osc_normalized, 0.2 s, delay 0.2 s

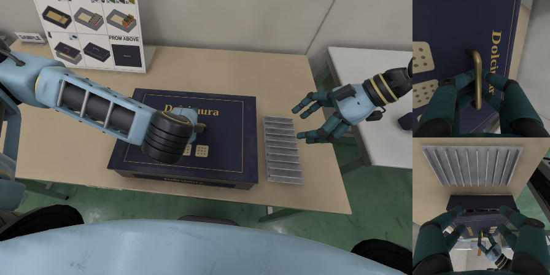R 390 -217 171, 0 54 -84, -100 -1 0, 60, tips 18 -38 131, 19 38 131, -19 38 131, -19 -38 131. L 397 84 129, 66 1 -75, 75 0 66, 0, tips 19 0 127, 19 -9 131, -19 -9 130, -19 0 127. Base. Head 6 60. Camera 119 6 536, 49 5 -87, 10 -100 0

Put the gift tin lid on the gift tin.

[0.000, 0.000, 0.000, 0.000, 0.000, 0.000, -0.08, 0.000, 0.000, 0.000, 0.000, 0.000, 0.000, 0.000, 0.000, 0.000, 0.000, 0.000, 0.000, -0.004, 0.003, -0.013, 0.011, 0.000, -0.011, 1.00, 0.000, 0.000, 0.000, 0.000, 0.000, 0.000, 0.000, 0.000, 0.000, 0.000, 0.000, 0.000, 0.000, 0.000, 0.000, 0.000, 0.000]
